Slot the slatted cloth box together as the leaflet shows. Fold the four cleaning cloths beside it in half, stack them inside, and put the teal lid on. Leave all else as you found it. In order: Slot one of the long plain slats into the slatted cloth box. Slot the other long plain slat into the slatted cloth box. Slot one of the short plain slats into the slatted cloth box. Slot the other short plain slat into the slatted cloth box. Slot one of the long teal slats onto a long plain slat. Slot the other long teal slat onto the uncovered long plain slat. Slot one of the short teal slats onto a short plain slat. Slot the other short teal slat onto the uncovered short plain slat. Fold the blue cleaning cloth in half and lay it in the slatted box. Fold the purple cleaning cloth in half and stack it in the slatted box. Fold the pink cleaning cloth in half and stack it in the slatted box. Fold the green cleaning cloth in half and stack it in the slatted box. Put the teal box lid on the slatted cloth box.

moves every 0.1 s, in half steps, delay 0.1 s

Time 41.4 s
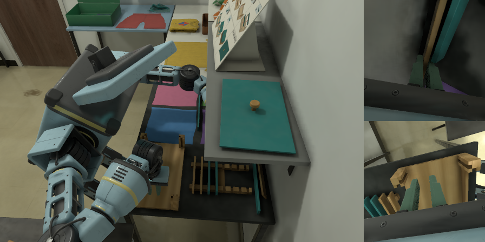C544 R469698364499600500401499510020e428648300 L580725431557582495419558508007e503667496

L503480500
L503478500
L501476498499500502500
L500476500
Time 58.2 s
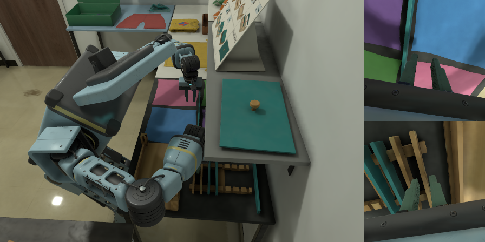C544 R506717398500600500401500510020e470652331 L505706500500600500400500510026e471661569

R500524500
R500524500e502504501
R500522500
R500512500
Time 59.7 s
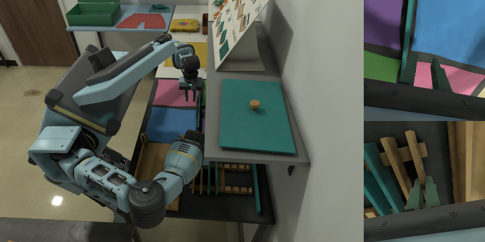C544 R506723397500600500401500510007e471654331 L505706500500600500400500510026e471661569

R500482500
R500478500
R500476500
R500474500
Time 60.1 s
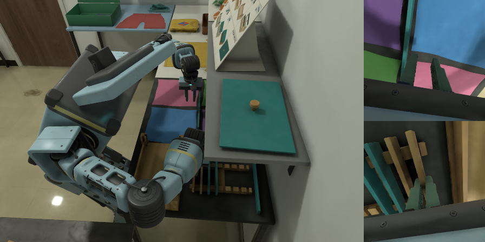C544 R506720397500600500401500510007e470653331 L505706500500600500400500510026e471661569

R500474500
R500476500
R500482500
R500488500
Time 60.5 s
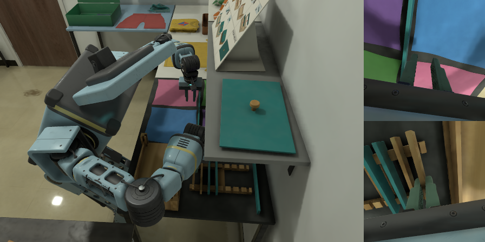C544 R506714397500600500401500510007e470650331 L505706500500600500400500510026e471661569

hold
hold
hold
B496500500
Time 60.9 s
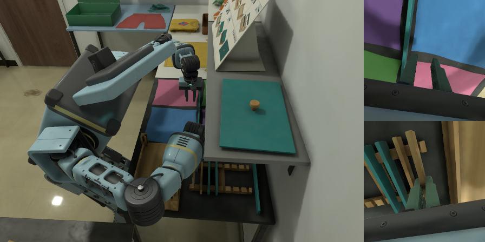C544 R506713397500600500401500510007e470650331 L505706500500600500400500510026e471661569

B486500500
R497498500 B478500500
B478500500
hold
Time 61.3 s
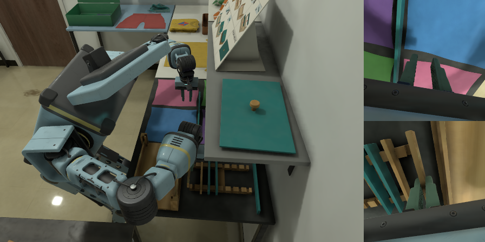C544 R499713398500600500401500510007e465650332 L498706501500600500400500510026e466661570

hold
hold
hold
hold
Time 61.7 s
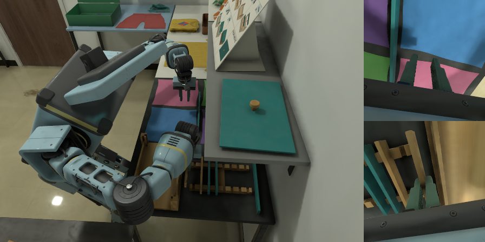C544 R499713398500600500401500511007e462650332 L498706501500600500400500510026e463661570

hold
hold
hold
hold
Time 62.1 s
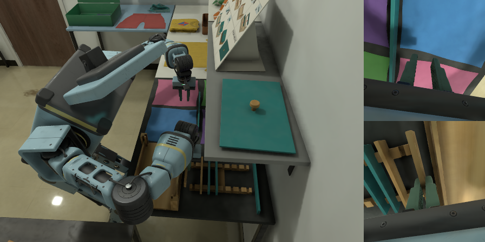C544 R498713399500600500401500510007e462650332 L497706501500600500400500510026e464661570

hold
R497496497500502500500
R492490493500506500500
R488482489500510500500
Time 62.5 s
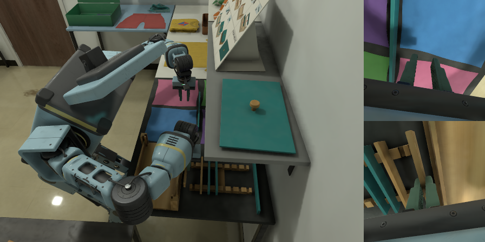C544 R498712398500600500401500512007e462650332 L497706502500600500400500510026e464661570

R482476487500512500500
R479472484500514500500
R479472482500518500500
R477480480500524500500
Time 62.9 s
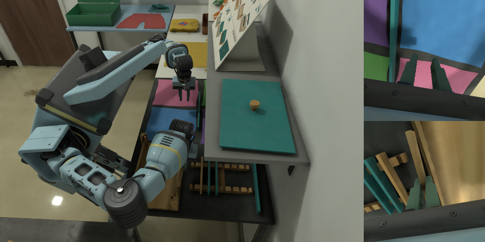C544 R493707395500600500402500522007e459647328 L497706501500600500400500510026e464661570

R477490480500528500500
R479494479500530500500
R479494479499530502500
R479494479499530502500e479488482
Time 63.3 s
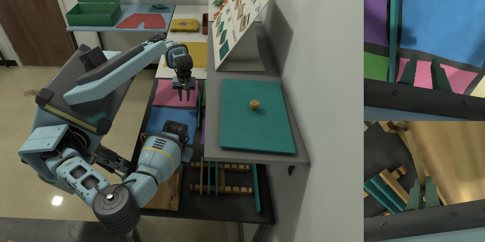C544 R489704391500600500409500542007e454646324 L497706501500600500400500510026e464661570

R477496480500530500500
R477496480500530500500
R479496479500530500500
R479494479500530500500
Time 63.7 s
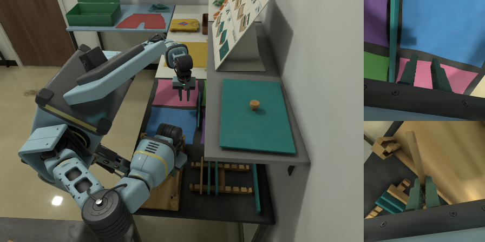C544 R484703386500600500422500562007e449644319 L497706501500600500400500510026e464661570

R479494479500530500500
R479498479500530500500
R479502479500530500500
R482502479500530500500
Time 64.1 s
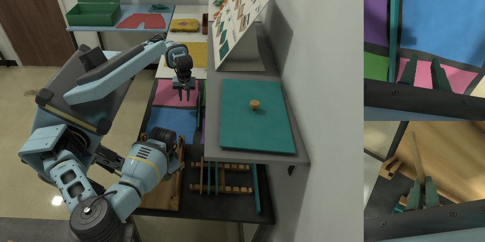C544 R479703381500600500438500579007e444644315 L497706502500600500400500510026e464661570

R480500480499530502500
R479500479499530502500e475498483
R479502479500530500500e470494482
R479502479500530500500e472500483
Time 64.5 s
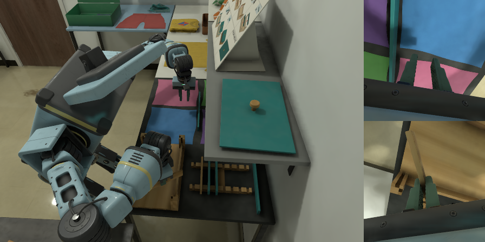C544 R474703377500600500458500591007e438645311 L497706502500600500400500510026e464661570

R479502479500530500500
R480502480500532500500
R482500479498530499500
R480502477500530500500
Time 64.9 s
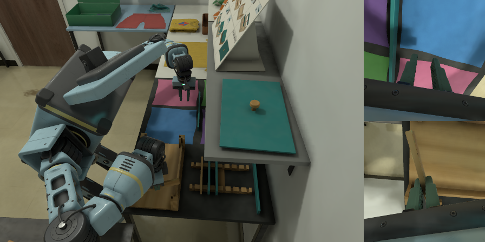C544 R470703372500600500481500598007e432646307 L497706501500600500400500510026e464661570

R479502479500530500500
R482500481500528500500
R485500484500522500500
R489500488500516500500
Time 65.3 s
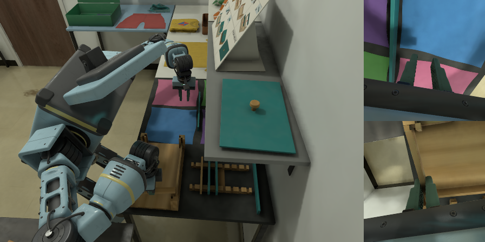C544 R465704368500600500503500600007e425647303 L497706501500600500400500510026e464661570

R492500493499512502500
R495500496
R498500499500502500500
hold
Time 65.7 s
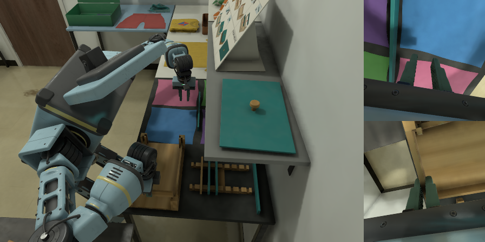C544 R464704366500600500510500599007e423648302 L497706502500600500400500510026e464661570

hold
R502502501
R502504501500500503500
R502504501500500506500
R500504503502500507500
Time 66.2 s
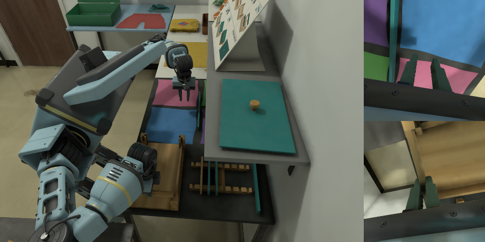C544 R464704367499600500510500599007e423648302 L497706501500600500400500510026e464661570

R500504503
R502504501500500503500
R500504500
R500504500
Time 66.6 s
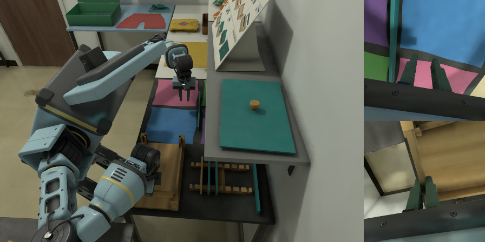C544 R464705367495600501510500599007e425648303 L497706501500600500400500510026e464661570

R500500500
hold
hold
hold
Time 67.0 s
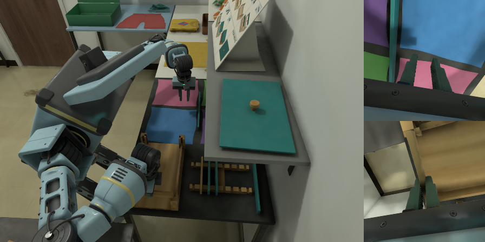C544 R464705367495600501510500599007e425648303 L497706501500600500400500510026e464661570

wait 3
R497498500
hold
R497500500502500501500
hold
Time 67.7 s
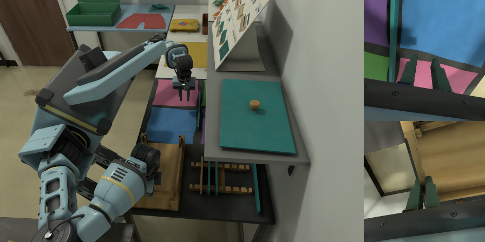C544 R464705367495600501510500599007e425648303 L497706501500600500400500510026e464661570

R500502500
R500504500
hold
R500504500
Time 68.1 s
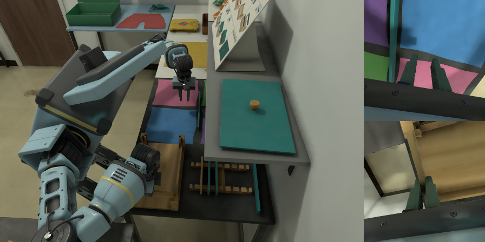C544 R464705367495600501511499599007e424649303 L497706501500600500400500510026e464661570

R500500500
hold
hold
hold
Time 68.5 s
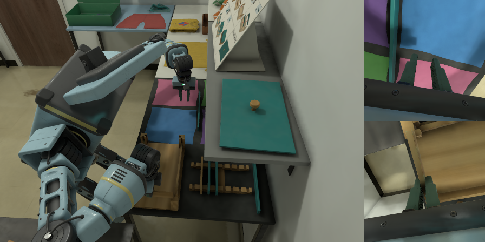C544 R464705367495600501511499599007e424649303 L497706501500600500400500510026e464661570

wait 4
R500502500499500502500
hold
R500504500
R500506500
R500500500500500500500
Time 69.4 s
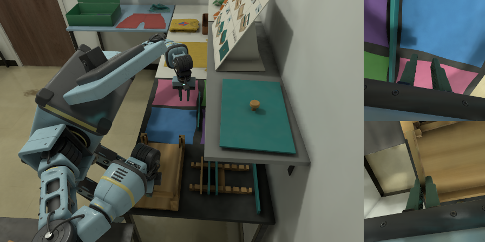C544 R464705367495600501511500599007e425649303 L497706502500600500400500510026e464661570

hold
hold
hold
hold
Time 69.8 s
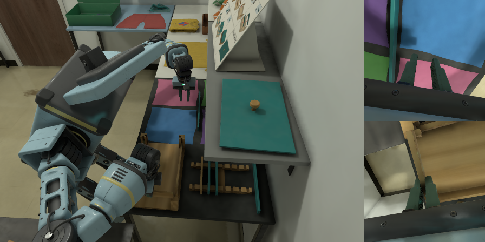C544 R464705367495600501511500599007e425649303 L497706502500600500400500510026e464661570

hold
R500498497
R500496497
R500496494
R498498493
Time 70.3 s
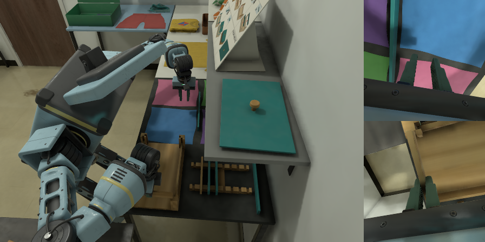C544 R464705366495600501511500599007e424649303 L497706501500600500400500510026e464661570

R499498492
R499498492
R499500492
R499500492
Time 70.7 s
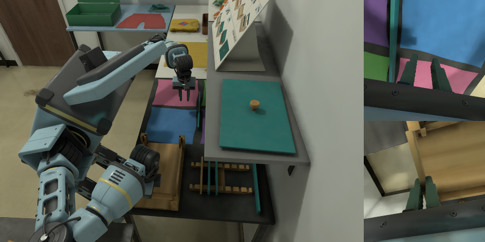C544 R463704365495600501511500599007e422649302 L497706501500600500400500510026e464661570

hold
hold
hold
R500500503
R500500506
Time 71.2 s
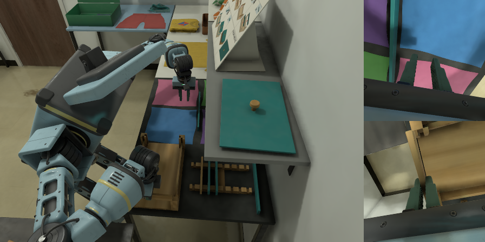C544 R463704364495600501511500599007e421649302 L497706501500600500400500510026e464661570

R502500507
R501500508502498501500
R501500508
R502502510
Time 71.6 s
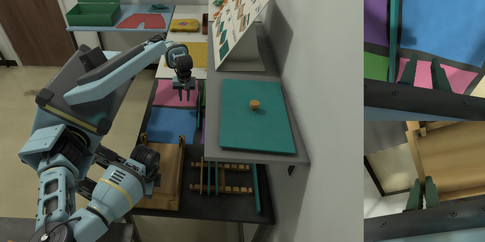C544 R464704365495600501510500599007e423649302 L497706502500600500400500510026e464661570

hold
R502500504
R502502501
hold
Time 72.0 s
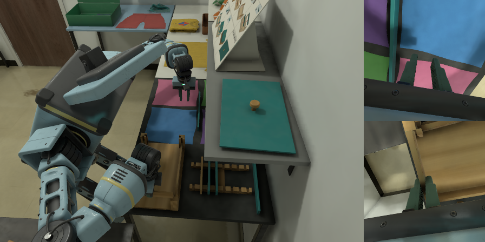C544 R464705367494600501510499600007e424649303 L497706501500600500400500510026e464661570

R500504500
hold
R500500500
hold
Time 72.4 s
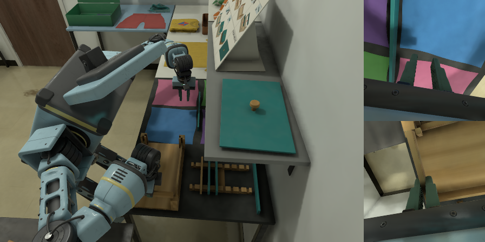C544 R464705367495600501510499600007e424649303 L497706501500600500400500510026e464661570

hold
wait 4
R498500499
hold
R497502500
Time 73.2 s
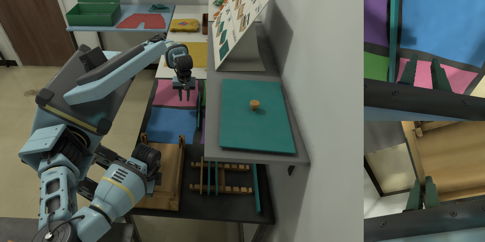C544 R464705367495600501510499600007e424649303 L497706501500600500400500510026e464661570

hold
hold
hold
R500500497500502500500
R500502497
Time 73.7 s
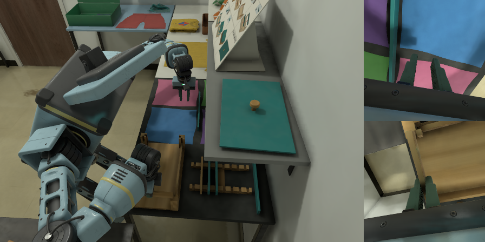C544 R464705367494600501510499600007e424649303 L497706501500600500400500510026e464661570

R500502500
R500504500
R500504500
R500504500
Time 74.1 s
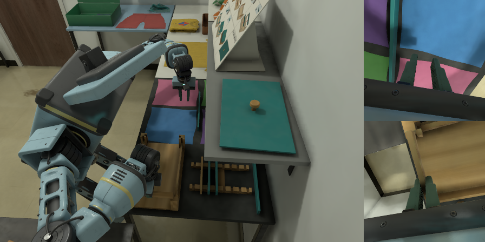C544 R464705366495600501511499599007e424649302 L497706502500600500400500510026e464661570

R500506500
hold
R500500500
hold
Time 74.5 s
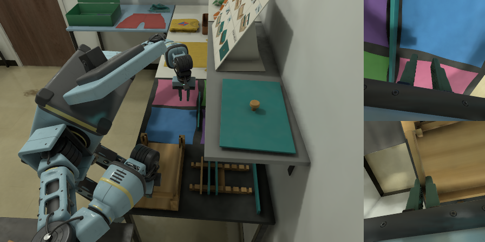C544 R464706366496600501511499599007e424650302 L497706502500600500400500510026e464661570

hold
R500500500500500500500
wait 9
R502500501
hold
hold
hold
R500500503
hold
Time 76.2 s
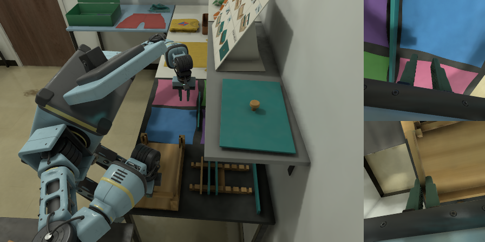C544 R464705367495600501511499599007e424649303 L497706501500600500400500510026e464661570

R500500500
hold
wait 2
R500500500503500503500
R500498500509500502500
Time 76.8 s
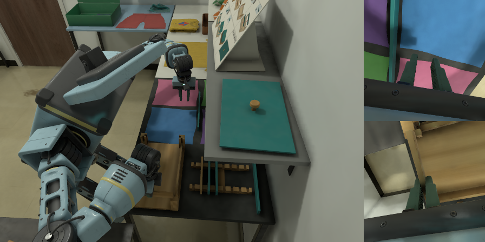C544 R464705367494600501510499599007e424649303 L497706502500600500400500510026e464661570

R500498500514500502500
R498498499514500502500
R498500499514500502500
R500500500514502499500
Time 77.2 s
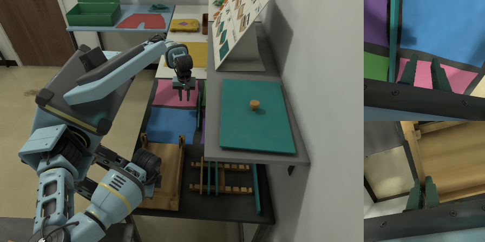C544 R464705367493599511511490599007e421651301 L497706501500600500400500510026e464661570

R500502500511502499500
R500502500506500500500
R500502500
R500502500
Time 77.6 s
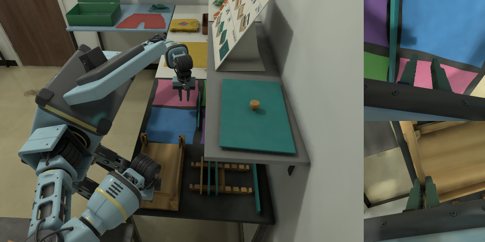C544 R464705367493598518511483598007e417653300 L497706501500600500400500510026e464661570

hold
R500502500
hold
R498500499
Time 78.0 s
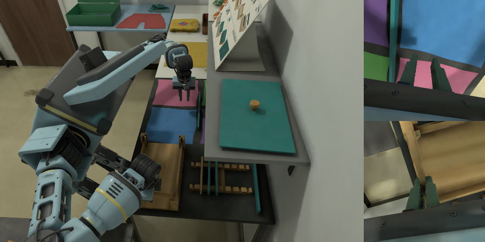C544 R464706366493598518511483598007e417653300 L497706501500600500400500510026e464661570

hold
R500500497
hold
hold
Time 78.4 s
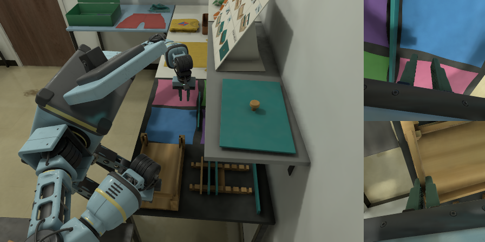C544 R463706366493598518511483598007e416653299 L497706502500600500400500510026e464661570

hold
R500500497
hold
hold
R501500498
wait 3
R501500498
R503500500500502500500
hold
R506502500
hold
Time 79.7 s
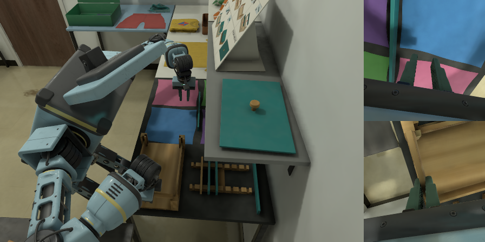C544 R464706366493598518511483598007e416653299 L497706501500600500400500510026e464661570

R506502500498502499500
R504502501500502497500
R503504500500502497500
R503504500500502497500
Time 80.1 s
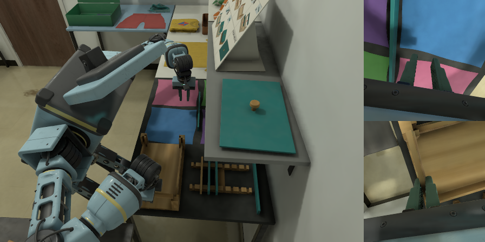C544 R464706366495598518512483598007e416654299 L497706501500600500400500510026e464661570

R501504498500500497500
R501504498500500497500
R500504500500502497500
R500502500500502497500
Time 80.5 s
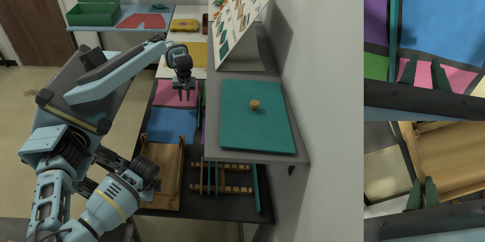C544 R464707366497598518511482598007e415654299 L497706502500600500400500510026e464661570

R500504500500500497500
hold
R501504498
hold
R500504497498498496500
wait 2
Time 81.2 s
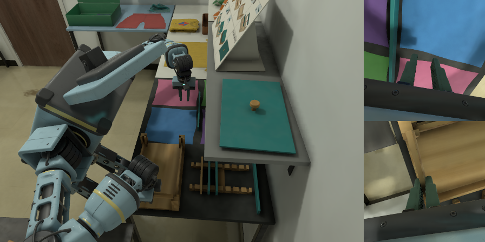C544 R464707366498598518510482598007e415654299 L497706502500600500400500510026e464661570

hold
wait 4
R500500500499500502500
R500502500496500502500
R500502500494500500500
